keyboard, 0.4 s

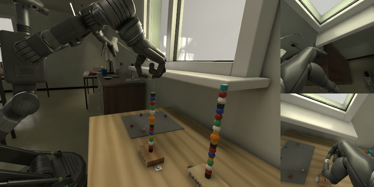R 35 59 429, -4 95 31, 99 1 11, 3, tips 18 33 107, 19 58 108, 7 45 66, -10 42 59, -22 41 54. L -248 -47 1021, 0 100 0, -74 0 -67, 96, tips 15 12 123, 21 -106 124, 4 -106 125, -13 -107 122, -28 -104 102. Camera 315, 0 25 97, 100 -2 0

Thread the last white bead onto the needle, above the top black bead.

R> d5 r16 s53 x3
